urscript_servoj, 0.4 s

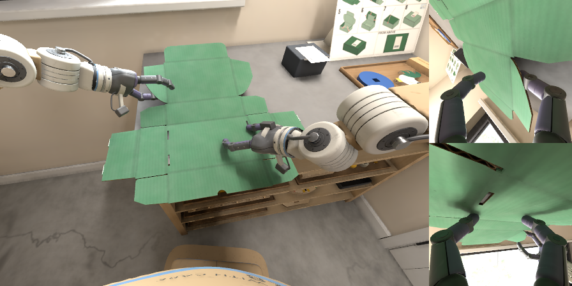R joints 100 30 -107 129 -38 -45 41, 431 -42 16, 60 52 -60, -65 76 2, 69, tips 0 -43 146, 0 42 146. L joints 91 55 -88 101 -34 5 50, 543 183 65, 50 -67 -55, 19 71 -68, 51, tips 0 35 146, 0 -33 147. Torso joints 388. Base. Head 3 52. Camera 108 6 390, 61 4 -79, 6 -100 0
servoj([1.7510, 0.5251, -1.8645, 2.2541, -0.6572, -0.7836, 0.7069]) # right
rq_move(115) # right
set_thumb([0.000, -0.043, 0.146]) # right
set_index([0.000, 0.042, 0.146]) # right
servoj([1.5941, 0.9609, -1.5375, 1.7575, -0.5954, 0.0944, 0.8709]) # left
rq_move(152) # left
set_thumb([0.000, 0.035, 0.146]) # left
set_index([0.000, -0.033, 0.147]) # left
set_torso([0.388])
set_base([0.000, 0.000, 0.0000])
set_head([0.0610, 0.9073])

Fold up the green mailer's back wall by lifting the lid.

servoj([1.7472, 0.5102, -1.8740, 2.2454, -0.6700, -0.7843, 0.7056]) # right
rq_move(111) # right
set_thumb([0.000, -0.044, 0.146]) # right
set_index([0.000, 0.044, 0.148]) # right
servoj([1.6956, 0.9902, -1.5426, 1.8174, -0.6773, 0.1764, 0.6443]) # left
rq_move(159) # left
set_thumb([0.000, 0.030, 0.146]) # left
set_base([0.000, 0.000, -0.0001])
